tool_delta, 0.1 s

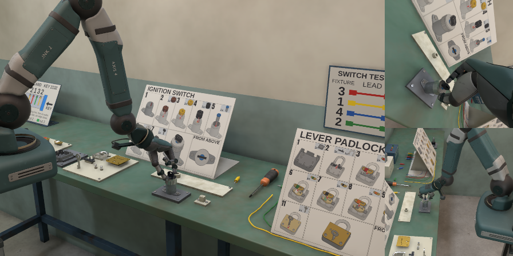R -78 570 1241, 35 91 -21, 61 -5 79, 20, tips 15 21 124, 15 69 125, 6 43 70. Camera 650, 0 32 95, 100 1 0

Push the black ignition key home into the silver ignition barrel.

R499500499500500500498t500503501i500500501m500501502
